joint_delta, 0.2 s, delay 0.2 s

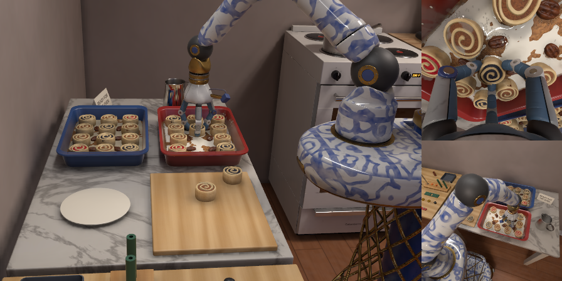R joints 41 46 5 97 -6 38 -60, 450 -298 35, 0 0 -100, 89 45 0, 40, tips 0 -28 147, 25 15 146, -24 14 146. Torso joints 551. Base. Camera 626 1088 631, -14 -90 -41, -99 14 5

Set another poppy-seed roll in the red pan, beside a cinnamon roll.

R500500500500500500500502t500498500i502501500m498501500 B500500500
